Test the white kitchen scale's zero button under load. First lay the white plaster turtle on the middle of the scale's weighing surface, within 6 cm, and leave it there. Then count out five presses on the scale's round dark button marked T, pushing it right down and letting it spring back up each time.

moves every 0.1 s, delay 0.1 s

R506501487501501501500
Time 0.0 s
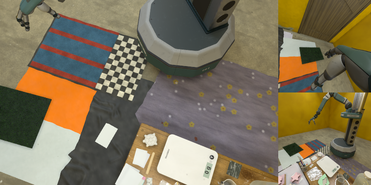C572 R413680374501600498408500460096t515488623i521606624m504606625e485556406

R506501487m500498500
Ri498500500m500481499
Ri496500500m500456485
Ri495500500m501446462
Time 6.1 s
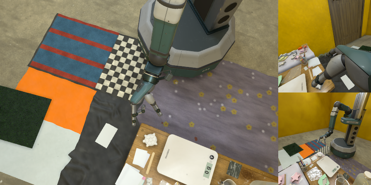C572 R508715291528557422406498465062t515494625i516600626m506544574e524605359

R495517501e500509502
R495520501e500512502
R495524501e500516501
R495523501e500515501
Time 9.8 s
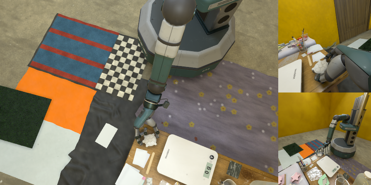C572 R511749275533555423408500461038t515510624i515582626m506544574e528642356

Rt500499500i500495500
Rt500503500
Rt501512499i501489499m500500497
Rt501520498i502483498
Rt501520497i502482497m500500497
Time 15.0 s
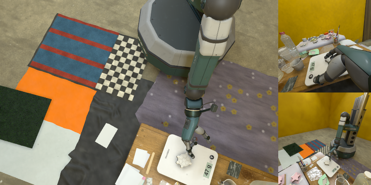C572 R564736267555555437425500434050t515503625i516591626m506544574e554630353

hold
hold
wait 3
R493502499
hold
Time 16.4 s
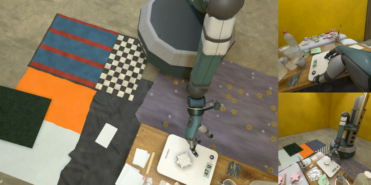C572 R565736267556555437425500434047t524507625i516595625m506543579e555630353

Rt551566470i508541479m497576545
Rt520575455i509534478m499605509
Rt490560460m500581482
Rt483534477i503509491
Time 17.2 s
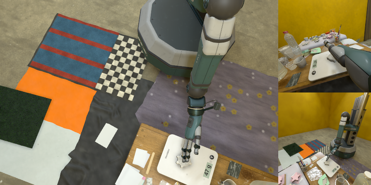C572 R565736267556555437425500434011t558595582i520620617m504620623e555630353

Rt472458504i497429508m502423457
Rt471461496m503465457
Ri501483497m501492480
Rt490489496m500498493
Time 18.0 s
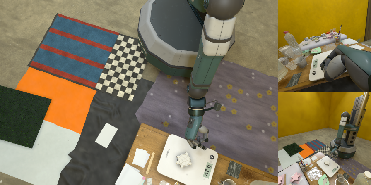C572 R567736265556555438426500433000t522544582i517548625m506544574e556631352

R514514480500496500500
R512518482
R505521489500498499500
R499520495
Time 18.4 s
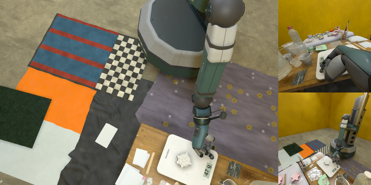C572 R574743258559555440429500430000t521544581i517548625m506544574e559641352

R495515498
R494510500
Ri500499500
Ri500501500
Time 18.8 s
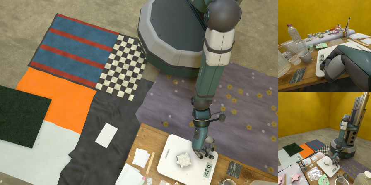C572 R574746258559554440429499430000t521544581i518547624m506544574e559644352

hold
hold
R494498501
R494491501i499503501
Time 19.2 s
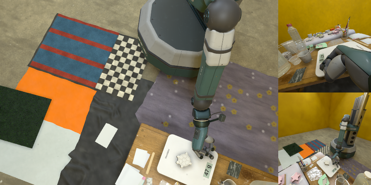C572 R574745258559554440429500430000t521543581i518545624m506544574e559644352

R495492500
R495498499i499502501
R495509500
R494515499
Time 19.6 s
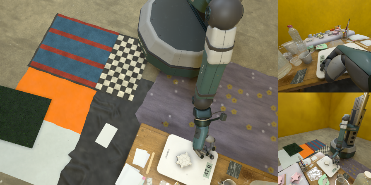C572 R574744258559554440429500430000t521544581i517547624m506544574e559642352

R495513499
R495506500
R495499501i500502501
R495492500
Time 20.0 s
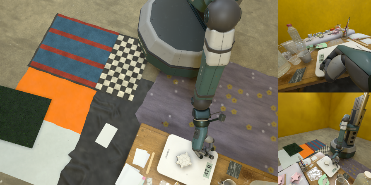C572 R574745258559554440429500430000t521544581i517547624m506544574e559643352

R495492500i500502501
R495497499
R495509499
R494516499
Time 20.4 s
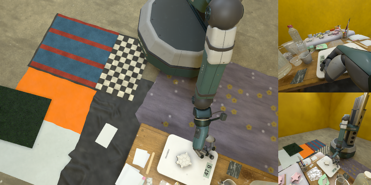C572 R574744258559554440429500430000t521544581i517548625m506544574e559642352

R494513500i500499500
R495506500
R495499500i499501500
R495492500
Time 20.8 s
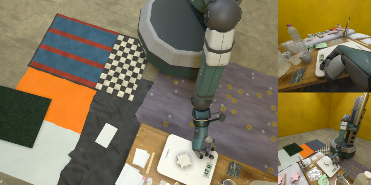C572 R574745258559554440429500430000t521544581i518546624m506544574e559644352

R495492500i499502501
R495497499i500502501
R494509500
R494516499
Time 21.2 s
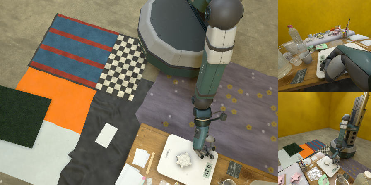C572 R574744258559554440429500430000t521544581i517548625m506544574e559642352

R495513499
R495506500
R495498500i499502501
R495492500
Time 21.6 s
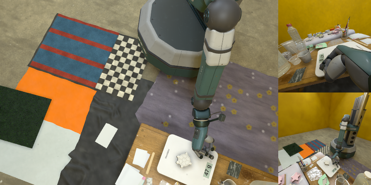C572 R574745258559554440429500430000t521544581i518547624m506544574e559643352

R495492500i499502501
R495498499i500501500
R495509499i500499500
R495515499
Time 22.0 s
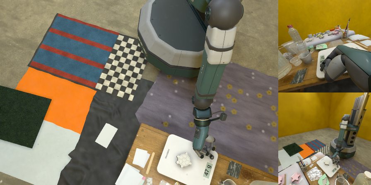C572 R574744258559554440429500430000t521544581i517546624m506544574e559642352

R494513499
R494506500
R495499501
R495492501
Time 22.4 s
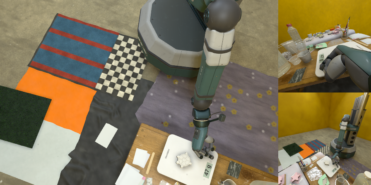C572 R574745258559554440429500430000t521544581i517546624m506544574e559643352

R495492500i500502501
hold
hold
R494501499
hold
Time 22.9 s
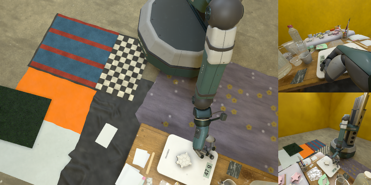C572 R574743258559554440429500430000t521544581i518548625m506544574e559641352

hold
R494492500
R493481502500500500500
R486471507500501500500
R480468514500502500500
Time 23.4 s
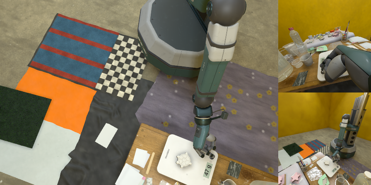C572 R573735260558555440428500431000t521544581i518548625m506544574e559633352

R475468519500503500500
R473471521500503500500
R474474521500503500500
R475477520500503499500
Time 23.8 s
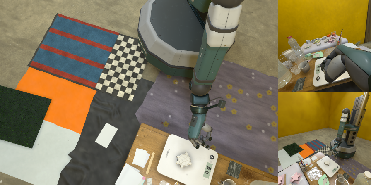C572 R564722268555555437425499434000t521544581i518548625m506544574e554617355

R478481516500503499500
R482486512
R487493506
R492499502
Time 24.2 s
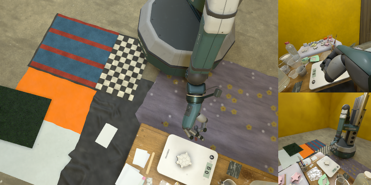C572 R559715274553554435422500437000t521544581i518548625m506544574e552609358

hold
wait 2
Rt499501507i499509502m500500504
Rt498493527i499522504m499503520
Rt496470541i499542503m498524542
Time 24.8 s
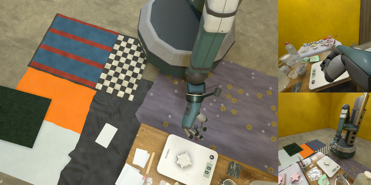C572 R559715274553554435422500437000t520544591i517554626m506543582e552609358

Rt495447533i502545500m498548543
Rt496453515i502536496m499556527
Rt498474501i504520496
Rt500490497m500519500
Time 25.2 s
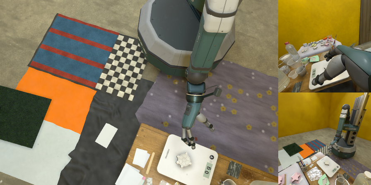C572 R559715274553554435422500437094t515492624i519602625m504600626e552609358

Rt500496499
hold
hold
hold
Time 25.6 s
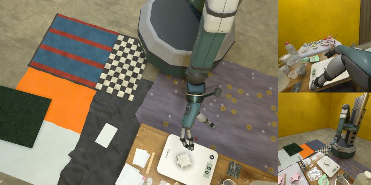C572 R559715274553554435422500437096t515488623i521604625m504606625e552609358

hold
hold
hold
hold
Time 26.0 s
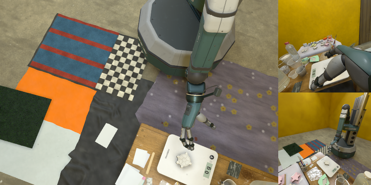C572 R559715274553554435422500437096t515488623i521604625m504606625e552609358

hold
hold
hold
hold
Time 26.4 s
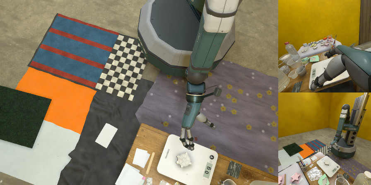C572 R559715274553554435422500437096t515488623i521604625m504606625e552609358

done
